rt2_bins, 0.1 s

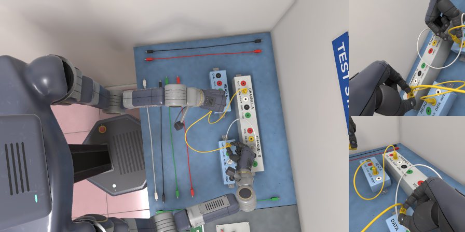R 570 -80 900, -30 50 -81, 84 54 2, 1, tips 15 35 124, 16 57 126, 7 45 65, -10 42 57, -21 41 52. L 540 98 989, 31 21 -93, -84 51 -17, 1, tips 15 -34 124, 16 -57 126, 6 -44 66, -10 -42 58, -22 -40 53. Base. Camera 349 -27 2012, 2 11 -99, 97 -23 0

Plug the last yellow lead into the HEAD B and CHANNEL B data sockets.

0 128 128 126 127 128 128 255 128 128 128 128 128 128 128 128 128 128 128 128 128 128 128 128 128 128 128 128 128 255 128 128 128 128 128 128 128 128 128 128 128 128 128 128 128 128 128 128
